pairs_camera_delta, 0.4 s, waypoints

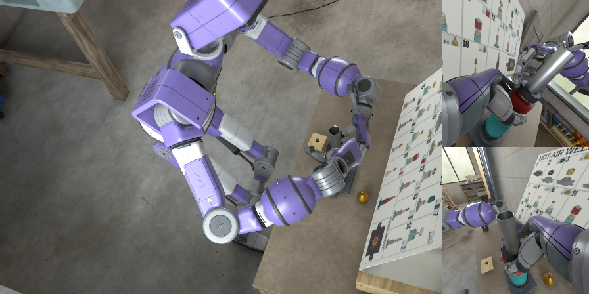R 334 6 1529, -8 -5 99, 87 -49 5, 39, tips 15 10 124, 15 84 125, 7 44 74, -10 40 66. L 348 24 1573, -71 68 19, -48 -67 56, 54, tips 16 -13 124, 24 -82 125, 6 -81 126, -10 -43 55. Base. Camera 1527, -23 -52 -82

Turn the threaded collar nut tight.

R: position x=+1 y=-3 z=+1 rotation rx=-10.3 ry=-23.2 rz=-36.6 thumb thumb_x=+0 thumb_y=+0 thumb_z=+0 index index_x=+0 index_y=+0 index_z=+0 middle middle_x=+0 middle_y=+0 middle_z=+0 ring ring_x=+0 ring_y=+0 ring_z=+0 | L: position x=+0 y=+0 z=+0 rotation rx=+0.0 ry=-0.1 rz=+0.1 grip=-15 thumb thumb_x=+2 thumb_y=-24 thumb_z=-4 index index_x=-1 index_y=+11 index_z=-1 middle middle_x=+0 middle_y=+10 middle_z=-1 ring ring_x=+0 ring_y=+0 ring_z=+0 | base forward=+0 left=+0 turn_left=+0.0
